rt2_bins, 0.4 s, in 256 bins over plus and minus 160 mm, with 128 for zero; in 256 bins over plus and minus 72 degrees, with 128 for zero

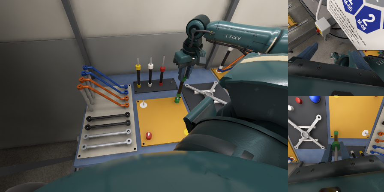R 312 -491 176, 0 0 -100, 35 94 0, 24. L 108 322 525, 54 -2 -84, 9 -99 8, 110. Base. Head -42 48. Camera 88 -53 560, 50 -45 -74, -67 -74 0

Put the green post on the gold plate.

0 128 129 128 127 129 128 255 128 128 128 128 128 128 0 128 128 128 128 128
